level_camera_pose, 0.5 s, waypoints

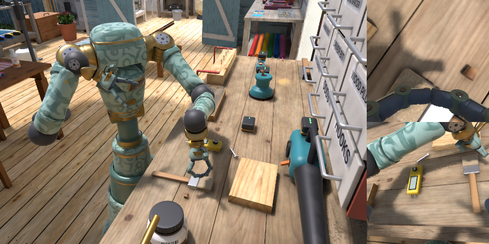R -161 346 727, 82 58 1, -18 27 -95, 83, tips 0 -50 96, 0 49 97. L 45 552 582, 10 92 -38, -97 1 -23, 0, tips 0 6 84, 0 -2 85. Camera 607, -1 52 85, 100 2 0
R460586432582558501482527405083t500500500i500500500 L511638395510592462403501477000t500500500i500500500

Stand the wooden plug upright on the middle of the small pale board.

L501643392490594467405501531026t500513501i500484501
